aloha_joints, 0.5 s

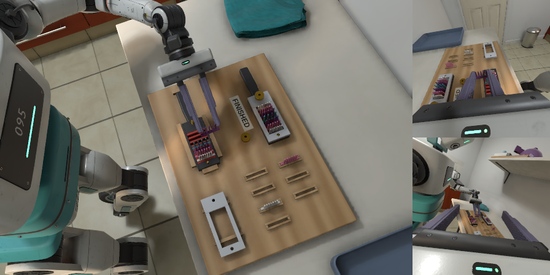R joints -12 45 55 117 -38 94 -60, 290 -302 332, 26 96 -7, 93 -24 27, 128. L joints 29 54 -34 117 -87 55 -38, 447 91 110, 24 -80 -55, -96 -28 -1, 33. Torso joints 327. Camera 486 -292 849, -6 43 -90, 99 -7 -10
[0.499, 0.936, -0.591, 2.036, -1.518, 0.964, -0.659, 0.26, -0.211, 0.780, 0.967, 2.039, -0.668, 1.640, -1.050, 1.00, 0.327]

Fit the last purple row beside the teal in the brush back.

[0.344, 0.985, -0.593, 2.087, -1.525, 0.861, -0.742, 0.23, -0.211, 0.780, 0.968, 2.040, -0.668, 1.640, -1.049, 1.00, 0.327]
